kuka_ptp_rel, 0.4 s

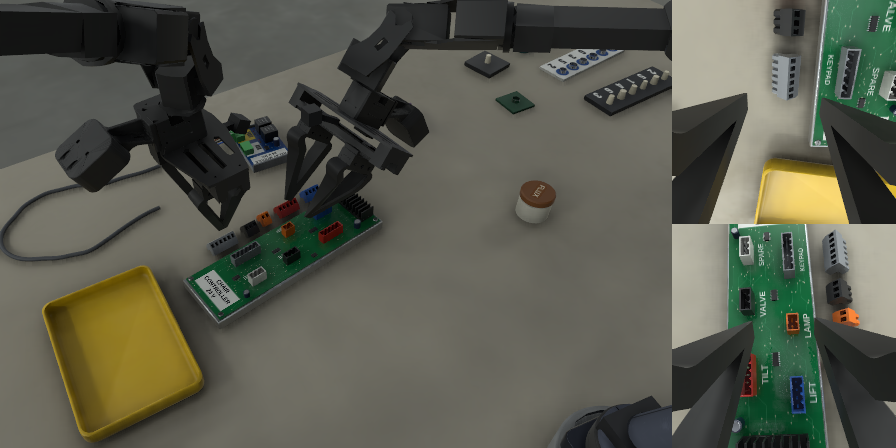R joints 54 56 40 36 63 117, 356 126 57, -21 61 -76, 96 29 -3, 34. L joints 37 14 104 1 62 142, 374 227 61, -1 -1 -100, -97 -26 1, 40. Camera -86 276 506, 64 -27 -72, -38 -92 1

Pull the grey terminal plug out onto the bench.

R: PTP_REL {A1 -2.38, A2 -7.13, A3 4.75, A4 -0.03, A5 3.55, A6 -0.38}
R: GRIP(45.3)
L: PTP_REL {A1 -2.58, A2 -7.49, A3 0.13, A4 -0.06, A5 7.31, A6 -2.11}
L: GRIP(44.9)
